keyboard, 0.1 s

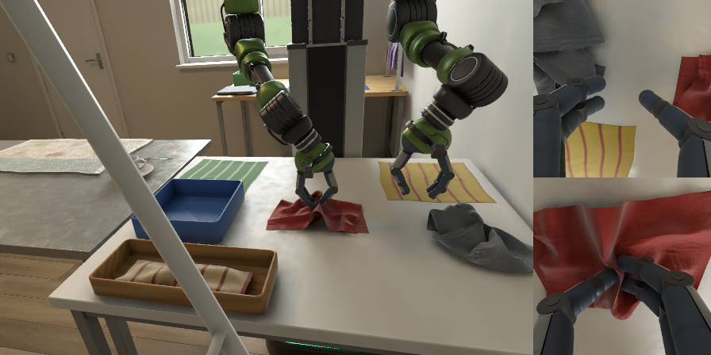R 89 408 718, 0 100 0, -98 0 20, 0, tips 0 -13 144, 12 4 146, -12 3 146. L 302 346 640, 0 100 1, -97 0 22, 34, tips 0 26 145, 12 -25 147, -12 -25 147. Base. Camera 451, -3 42 91, 100 7 0

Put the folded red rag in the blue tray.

R> r9 L> x1
